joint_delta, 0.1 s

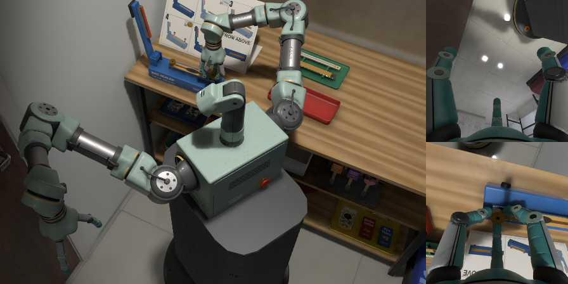R joints 117 45 -121 108 -100 89 -161, 473 -248 879, -1 0 -100, 98 18 -1, 25, tips 0 -19 147, 19 11 147, -18 10 147. L joints 116 31 45 125 10 125 58, 47 503 1051, 0 0 -100, 0 -100 0, 142, tips 0 82 147, 71 -41 147, -71 -41 147. Torso joints 243. Camera -587 496 2187, 49 -34 -80, -57 -82 1

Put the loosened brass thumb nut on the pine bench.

R500499500500500501501484t500501499i498499499m501499499
